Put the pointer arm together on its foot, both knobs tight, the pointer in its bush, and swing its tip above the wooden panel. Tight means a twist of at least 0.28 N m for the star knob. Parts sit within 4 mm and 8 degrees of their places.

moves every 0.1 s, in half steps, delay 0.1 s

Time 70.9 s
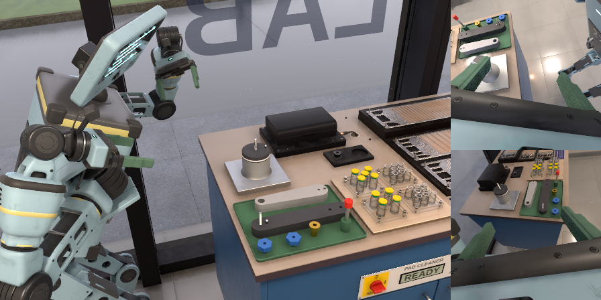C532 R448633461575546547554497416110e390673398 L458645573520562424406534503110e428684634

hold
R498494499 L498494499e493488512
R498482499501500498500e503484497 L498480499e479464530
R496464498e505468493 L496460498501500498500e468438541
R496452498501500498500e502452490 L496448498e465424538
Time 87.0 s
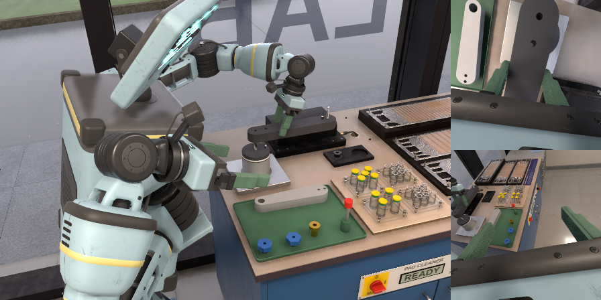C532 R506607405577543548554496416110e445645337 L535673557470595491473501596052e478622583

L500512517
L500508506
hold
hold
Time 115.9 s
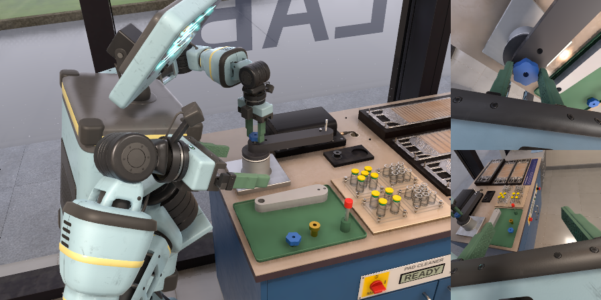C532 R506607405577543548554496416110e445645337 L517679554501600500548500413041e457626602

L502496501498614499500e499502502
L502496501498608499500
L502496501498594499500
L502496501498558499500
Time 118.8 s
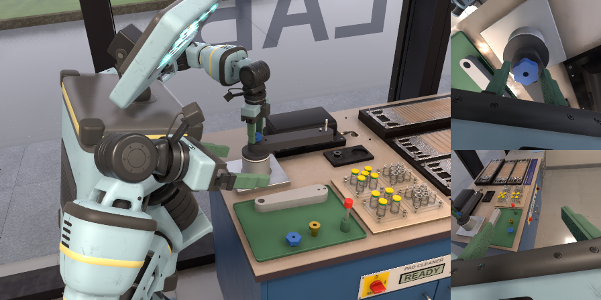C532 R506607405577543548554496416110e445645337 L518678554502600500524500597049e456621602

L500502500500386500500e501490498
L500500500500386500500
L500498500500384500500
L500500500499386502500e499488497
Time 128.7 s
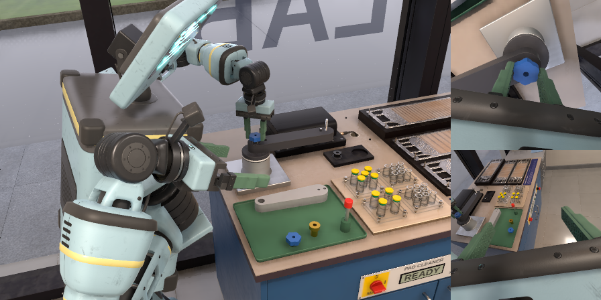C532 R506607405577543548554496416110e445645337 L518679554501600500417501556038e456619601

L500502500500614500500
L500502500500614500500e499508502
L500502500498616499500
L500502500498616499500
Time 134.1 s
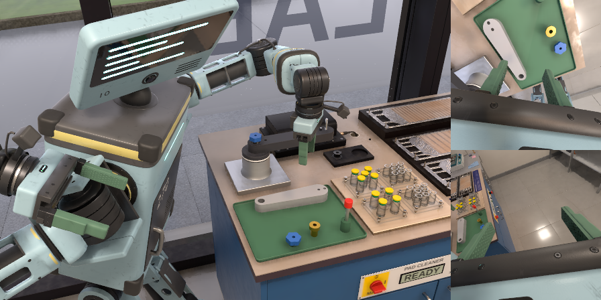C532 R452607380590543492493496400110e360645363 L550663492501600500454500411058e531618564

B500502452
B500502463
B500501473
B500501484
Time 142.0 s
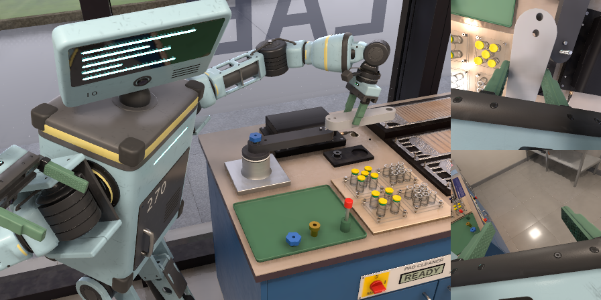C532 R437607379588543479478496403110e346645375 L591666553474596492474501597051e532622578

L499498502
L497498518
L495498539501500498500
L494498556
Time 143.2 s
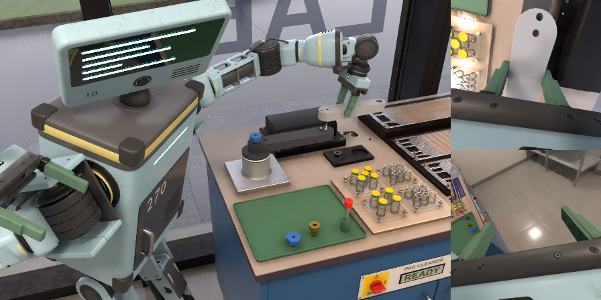C532 R437607379588543479478496403110e346645375 L589668572475596492475501597051e527624585

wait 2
L500500500
L500504500
L500506500
L500506500
L500506500
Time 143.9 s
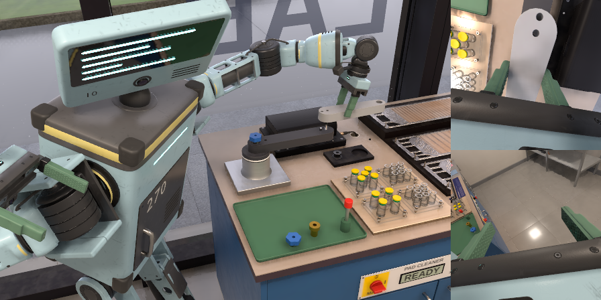C532 R437607379588543479478496403110e346645375 L589669572475596493475501597051e527625585

L500504500
L500502500
hold
hold
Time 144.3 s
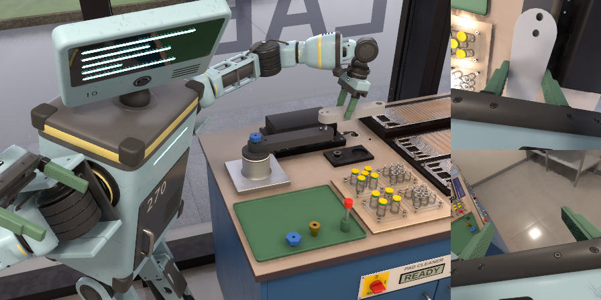C532 R437607379588543479478496403110e346645375 L589670572475596493475501597051e527625585

hold
L500510500
L500520500
L500526500
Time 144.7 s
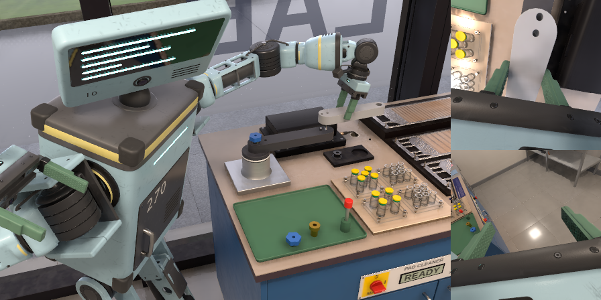C532 R437607379588543479478496403110e346645375 L589672572474596493475501597051e527626586

L500524500e499502502
L500520500
L500514500
L500514500
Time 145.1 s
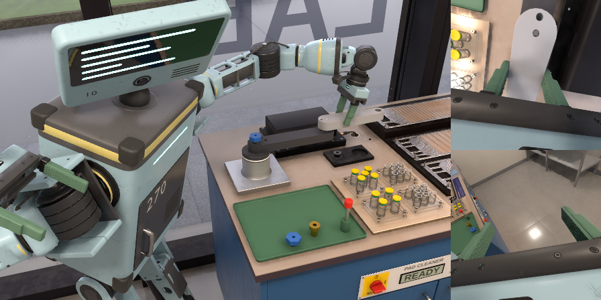C532 R437607379588543479478496403110e346645375 L589677572475596493475501597051e527627586

L500512500
hold
hold
hold
L500500500500500500521
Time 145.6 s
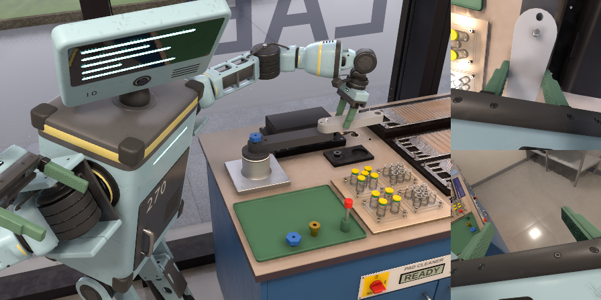C532 R437607379588543479478496403110e346645375 L589679572475596493475501597051e527627586

hold
hold
hold
hold
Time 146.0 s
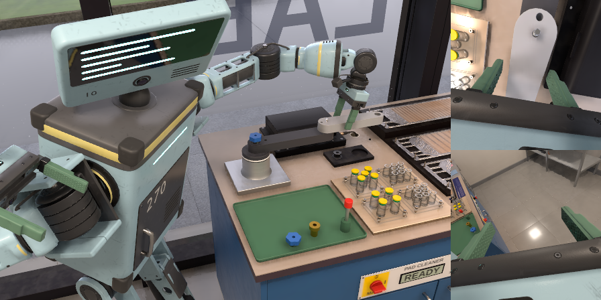C532 R437607379588543479478496403110e346645375 L589679572475596493475501597072e527627586

hold
L502486501
L504464502
L501446492
L492442473501502498500
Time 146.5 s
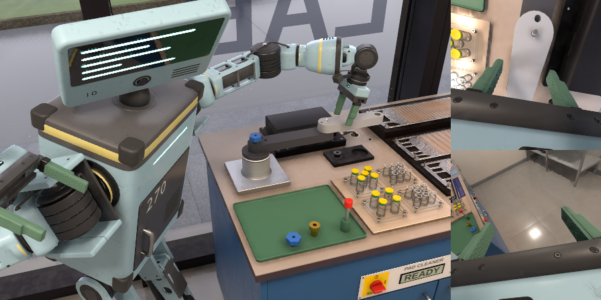C532 R437607379588543479478496403110e346645375 L590672572475596492475501597072e527625585

L475456445500504496500
L457480415500508494500e477492525
L446500398500508494483e478496523
L443512390499508493500e488504514
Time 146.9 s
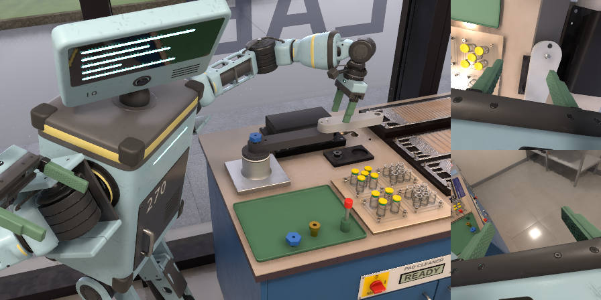C532 R437607379588543479478496403110e346645375 L582667556479598494479501598072e523623589

L443520390499510493500e496504505
L445526391499510493500e504500495
L445534391499508493500
L446538394499508493500
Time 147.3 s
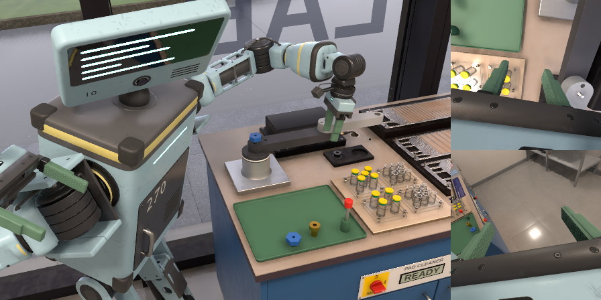C532 R437607379588543479478496403110e346645375 L570672532485599496486502599055e524624589

L448538395499510493500
L449540393499510493500
L449540393500508494500e537496450
L448540395500508494500e539492440
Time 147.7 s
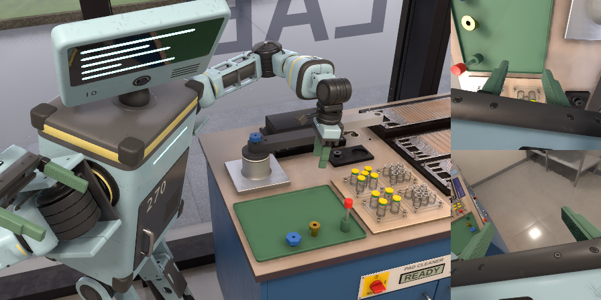C532 R437607379588543479478496403110e346645375 L559680510490599497493502600055e531624580

L449542397499510493500e540498432
L449546397499510493500
L448552399501508492500
L451552402501508492500
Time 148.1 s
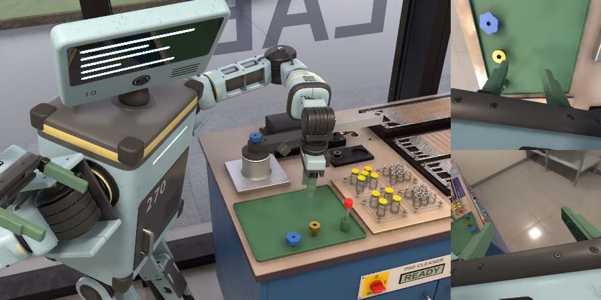C532 R437607379588543479478496403110e346645375 L548690487496600498500502600055e540625564

L454556412500510494500e531516409
L461554426500508494500
L472550447500506496500
L485546472500504496500
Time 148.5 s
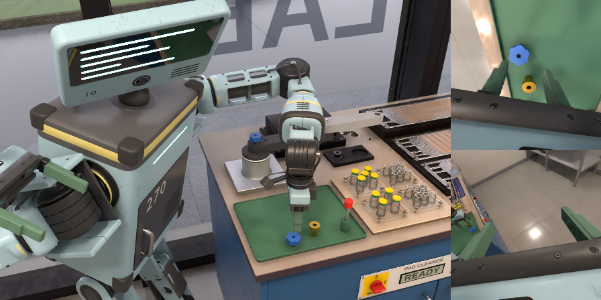C532 R437607379588543479478496403110e346645375 L539702471500600500506500600055e545629546

L497536492
L500518500498502499500
L500504500
hold
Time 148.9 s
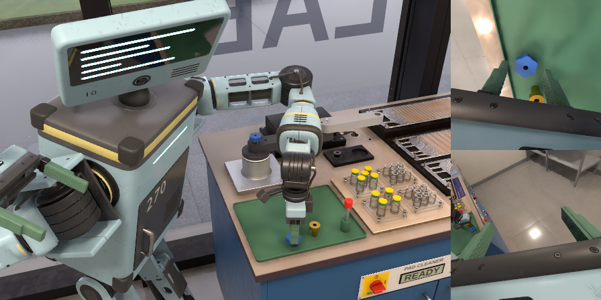C532 R437607379588543479478496403110e346645375 L539707470501600499507501600055e545632544

hold
L500502500
L502506501
L502510501
L500510500
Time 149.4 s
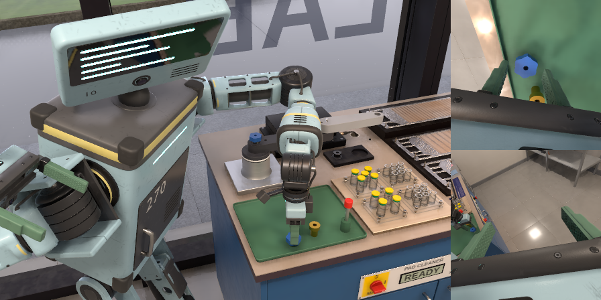C532 R437607379588543479478496403110e346645375 L539708470501600499507501600055e545633544

L500510500
L500510500
L498510499
L498510499
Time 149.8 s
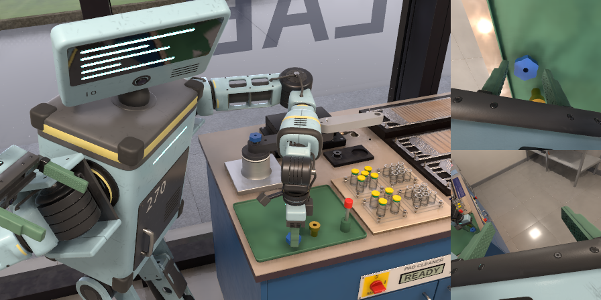C532 R437607379588543479478496403110e346645375 L539710470501600499507501600055e545634544

L500512500
L500512500
L500508500
hold
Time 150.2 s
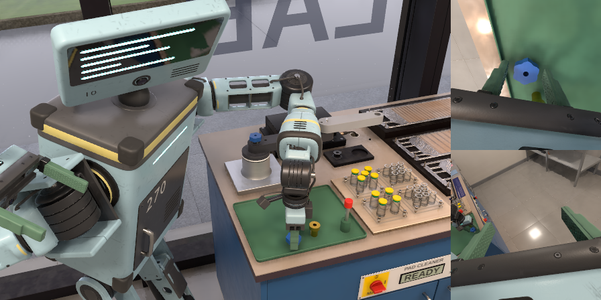C532 R437607379588543479478496403110e346645375 L539712470501600499507501600055e545635544

hold
L500500500500500500460
L500500500500500500460
L500500500500500500460
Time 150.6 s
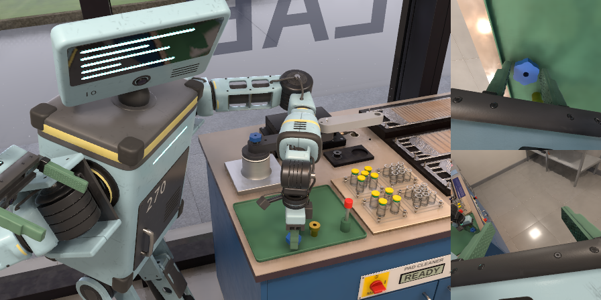C532 R437607379588543479478496403110e346645375 L539712470501600499507501600039e545635544

L500500500500500500490
L500496500500500500490
L500476500500500500490e500480500
L503452503500498500500
L508436518500486500500
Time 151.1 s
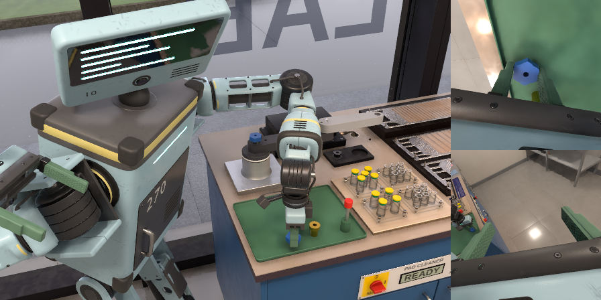C532 R437607379588543479478496403110e346645375 L539709470502600499507501600038e545632545

L513432538502472501500
L519434564502460501500
L524442583502450501500
L528448591500446500500e466474594
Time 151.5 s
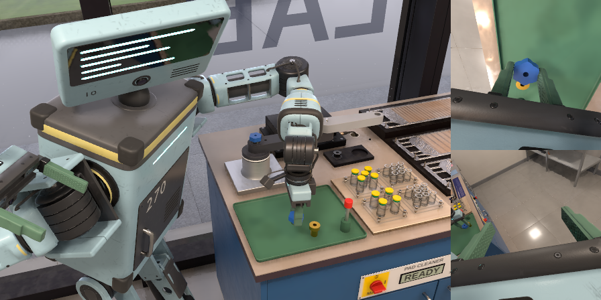C532 R437607379588543479478496403110e346645375 L542695480501600500484501599038e541626559

L529452594500446500500e459478589
L531454595502446501500e455486585
L531456595502446501500
L532462597502444501500
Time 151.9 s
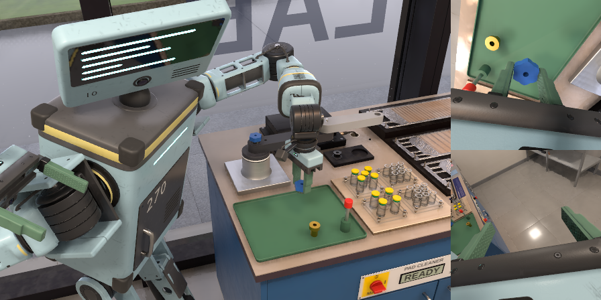C532 R437606379588543479478496403110e346645375 L549684501501600500446501584038e532622578

L533466600502444501500
L533466600500446500500
L531466599500446500500
L531466599503446499500
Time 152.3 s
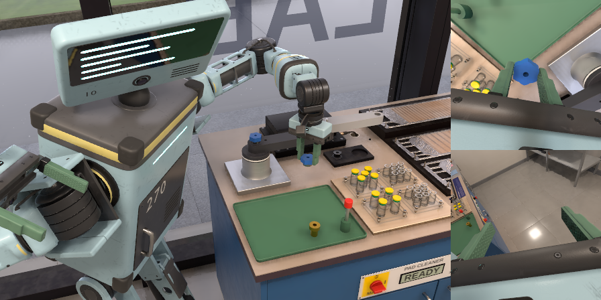C532 R437607379588543479478496403110e346645375 L556677522500600499416501555038e520625593

L533468600503446499500
L535470600503446499500
L533470600500446500500
L533474600500446500500
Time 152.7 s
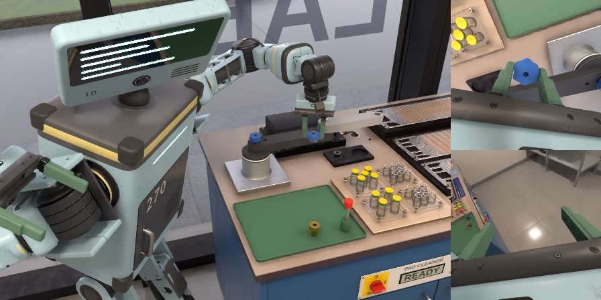C532 R437607379588543479478496403110e346645375 L562670544501600500401501517038e510627602

L534478602501446498500
L534488602503446499500
L532494597502448501500
L525498577500458500500
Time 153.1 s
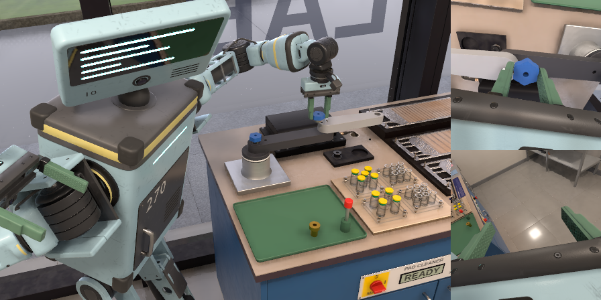C532 R437607379588543479478496403110e346645375 L569666566500600499403500476038e504630605

L519500555501472498500
L510500528503486499500
hold
L500498500
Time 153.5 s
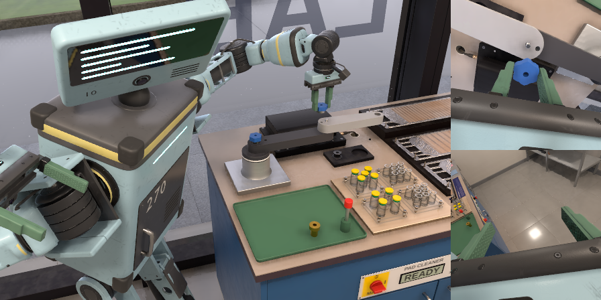C532 R437607379588543479478496403110e346645375 L572666576501600500409500459038e503630606

L500500500500500500500
L501500498
L508500486
L513500473
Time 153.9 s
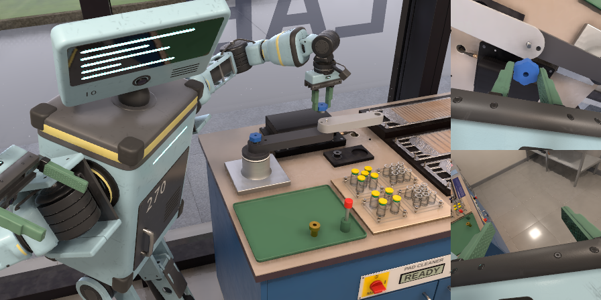C532 R437607379588543479478496403110e346645375 L573666575501600500409501459038e504630605

L517502468
L517504470
L510510480
L503514493
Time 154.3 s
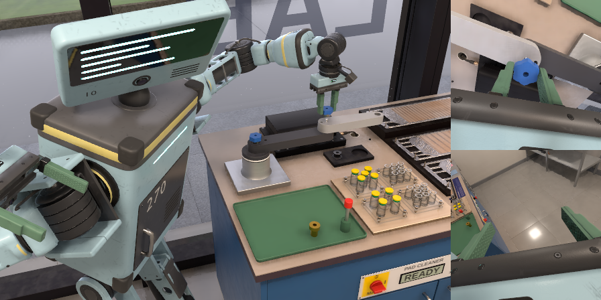C532 R437607379588543479478496403110e346645375 L576667569501600500409501459038e508629603

L501510498
hold
hold
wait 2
L500502500
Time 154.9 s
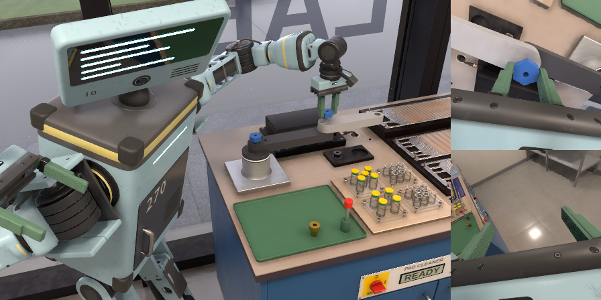C532 R437607379588543479478496403110e346645375 L576668569501600500409501459038e508629603

L500506500
L500508500
L500510500
L498510499
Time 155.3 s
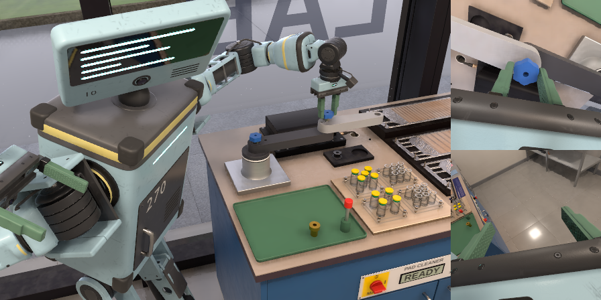C532 R437607379588543479478496403110e346645375 L576670569501600500409501459038e508629603

hold
hold
L500500500
hold
L500500500500506500500
